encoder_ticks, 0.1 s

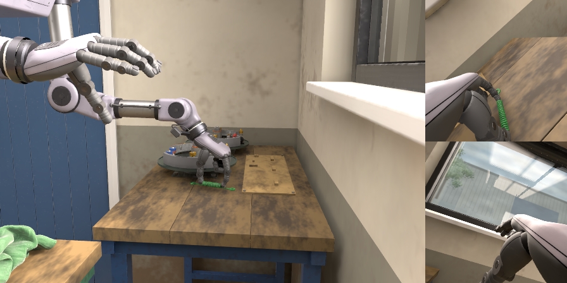R joints -37 8 140 6 -20 19, 381 -256 310, 70 26 -67, 71 -17 68, 96, tips 15 -12 123, 26 105 124, 5 106 125, -16 106 122, -40 102 103. L joints -2 -2 91 6 -53 -13, 462 238 27, -1 0 -100, -98 18 1, 39, tips 13 -4 125, 23 -73 125, 5 -44 70, -11 -40 62, -27 -37 56. Torso joints 617. Base. Camera 572 -828 346, -11 98 -19, 99 11 0
1625,2142,3645,2114,1823,2262,96,15,-12,123,26,105,124,5,106,125,-16,106,122,-40,102,103,2021,2024,3083,2113,1449,1896,39,13,-4,125,23,-73,125,5,-44,70,-11,-40,62,-27,-37,56,617,0,0,2048

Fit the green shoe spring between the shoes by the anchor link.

1625,2137,3646,2121,1820,2252,96,15,-12,123,26,105,124,5,106,125,-16,106,122,-40,102,103,2001,2092,3214,2232,1324,1810,24,16,-22,123,21,-56,122,5,-44,67,-11,-40,59,-27,-37,55,618,0,0,2048
